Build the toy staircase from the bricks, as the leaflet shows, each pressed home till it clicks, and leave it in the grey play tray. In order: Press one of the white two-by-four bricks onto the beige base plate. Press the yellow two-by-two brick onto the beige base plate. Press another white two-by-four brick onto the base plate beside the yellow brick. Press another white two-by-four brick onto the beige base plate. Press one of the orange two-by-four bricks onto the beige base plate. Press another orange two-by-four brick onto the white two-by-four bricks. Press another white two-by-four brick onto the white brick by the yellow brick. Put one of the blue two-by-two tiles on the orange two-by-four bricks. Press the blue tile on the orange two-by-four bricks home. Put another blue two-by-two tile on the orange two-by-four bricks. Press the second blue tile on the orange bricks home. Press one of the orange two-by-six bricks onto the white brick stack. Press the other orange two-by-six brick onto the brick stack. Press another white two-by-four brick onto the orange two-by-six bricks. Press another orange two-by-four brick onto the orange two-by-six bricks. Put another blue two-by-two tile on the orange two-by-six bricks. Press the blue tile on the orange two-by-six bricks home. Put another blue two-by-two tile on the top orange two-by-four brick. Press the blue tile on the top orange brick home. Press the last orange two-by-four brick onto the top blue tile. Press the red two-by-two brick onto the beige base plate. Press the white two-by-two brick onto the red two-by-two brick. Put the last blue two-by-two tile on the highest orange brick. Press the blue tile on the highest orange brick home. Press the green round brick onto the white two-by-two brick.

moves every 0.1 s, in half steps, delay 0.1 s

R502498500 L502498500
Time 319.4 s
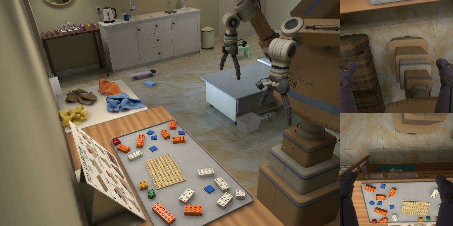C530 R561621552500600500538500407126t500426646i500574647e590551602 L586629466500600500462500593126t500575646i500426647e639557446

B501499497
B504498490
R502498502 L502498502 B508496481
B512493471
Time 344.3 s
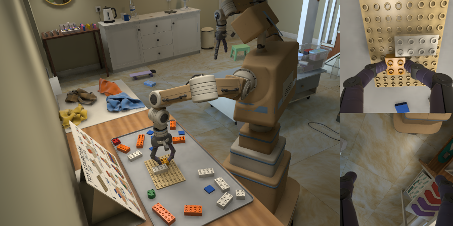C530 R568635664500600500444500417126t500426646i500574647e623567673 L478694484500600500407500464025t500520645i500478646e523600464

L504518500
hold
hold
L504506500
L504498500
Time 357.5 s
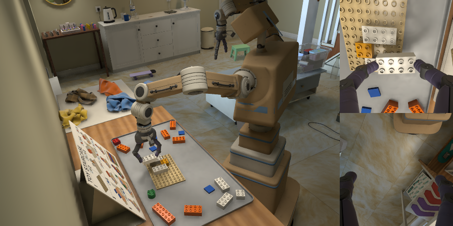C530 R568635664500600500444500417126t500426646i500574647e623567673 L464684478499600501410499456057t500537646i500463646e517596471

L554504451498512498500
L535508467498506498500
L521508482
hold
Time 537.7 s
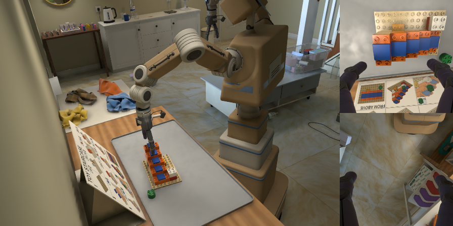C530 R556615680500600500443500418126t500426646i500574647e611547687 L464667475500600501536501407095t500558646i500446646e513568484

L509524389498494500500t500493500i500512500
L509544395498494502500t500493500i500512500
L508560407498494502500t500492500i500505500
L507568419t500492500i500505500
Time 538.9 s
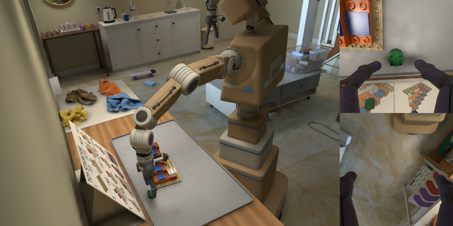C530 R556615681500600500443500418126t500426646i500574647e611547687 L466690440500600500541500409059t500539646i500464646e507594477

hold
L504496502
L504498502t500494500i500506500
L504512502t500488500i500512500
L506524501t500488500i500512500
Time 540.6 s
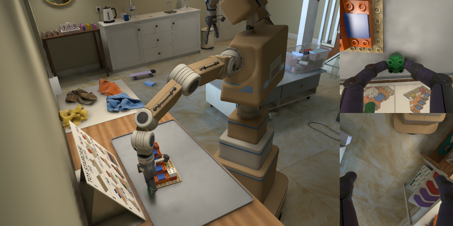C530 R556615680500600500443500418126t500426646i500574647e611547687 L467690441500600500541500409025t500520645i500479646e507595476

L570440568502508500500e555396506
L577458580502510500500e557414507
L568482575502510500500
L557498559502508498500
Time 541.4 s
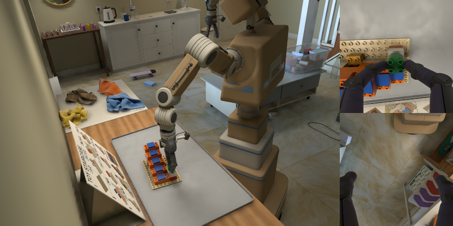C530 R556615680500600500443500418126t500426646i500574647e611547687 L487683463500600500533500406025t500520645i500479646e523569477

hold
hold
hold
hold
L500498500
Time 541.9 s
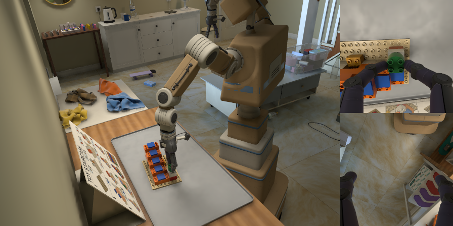C530 R556615680500600500443500418126t500426646i500574647e611547687 L487683463500600500532500405025t500520645i500479646e523570477

L500498498
L500498498
L502500500
hold
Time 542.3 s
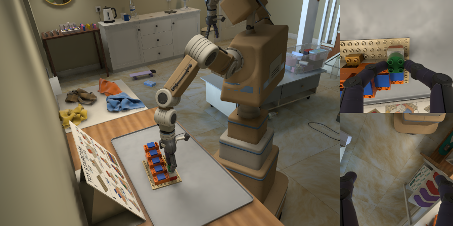C530 R556615680500600500443500418126t500426646i500574647e611547687 L487683463500600500532500405025t500520645i500479646e523570477

L502500502
L502506500
L502512500
L502516502
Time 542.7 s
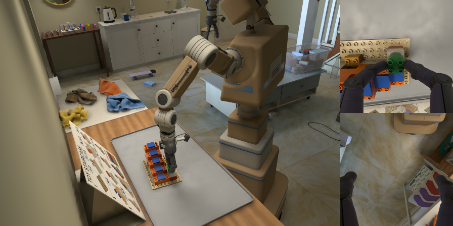C530 R556615681500600500443500418126t500426646i500574647e611547687 L487684463500600500532500405025t500520645i500478646e522571476

L504518502
L502514502
hold
L502506500
L502498500
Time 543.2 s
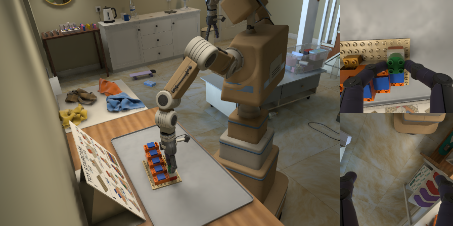C530 R556615681500600500443500418126t500426646i500574647e610547687 L487685463500600500532500405024t500520645i500479645e522572476

L502498502
hold
hold
L502498500t500479491i500530486
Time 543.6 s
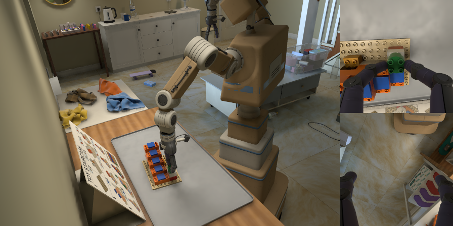C530 R556615680500600500443500418126t500426646i500574647e611547687 L487685463500600500532500405024t500520645i500479646e522571476

L502496500t500493498i500511497
Lt500501500i500499500
L502492502t500503500i500498500
L502482500t500505500i500496500
L504466496t500512500i500488500
L500442480t500512500i500489500
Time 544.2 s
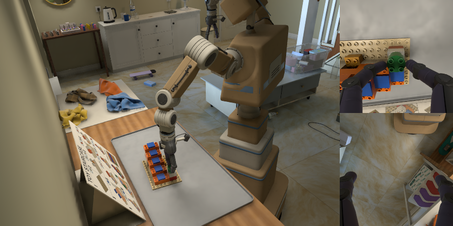C530 R556615680500600500443500418126t500426646i500574647e611547687 L486683463500600500532500405031t500524646i500476646e523570476

L497424464t500508500i500492500
L496420452t500502500i500497500
L496424446
L496438450
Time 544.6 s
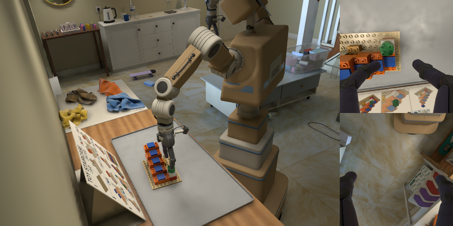C530 R556615681500600500443500418126t500426646i500574647e611547687 L486669456500600500532500405052t500535646i500466646e526563480

L496450456
L498470470
L499486482
L501496492
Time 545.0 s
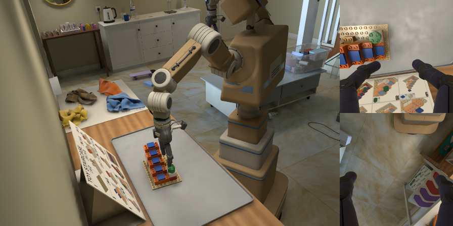C530 R556615680500600500443500418126t500426646i500574647e611547687 L484659446500600500532500405052t500534646i500466646e525562481

hold
hold
hold
hold
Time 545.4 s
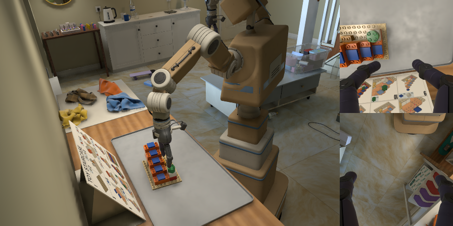C530 R556615680500600500443500418126t500426646i500574647e611547687 L484659445500600500532500405052t500534646i500466646e525562481

hold
hold
hold
hold
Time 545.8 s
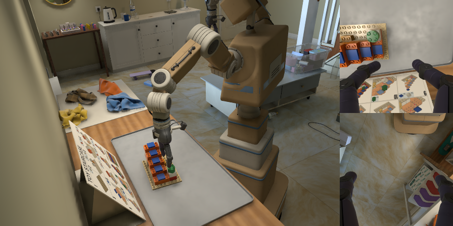C530 R556615680500600500443500418126t500426646i500574647e611547687 L484659445500600500532500405052t500534646i500466646e525562481

hold
hold
hold
hold
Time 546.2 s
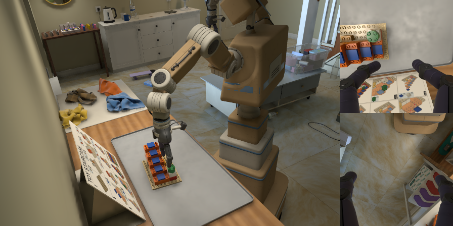C530 R556615680500600500443500418126t500426646i500574647e611547687 L484659445500600500532500405052t500534646i500466646e525562481

done
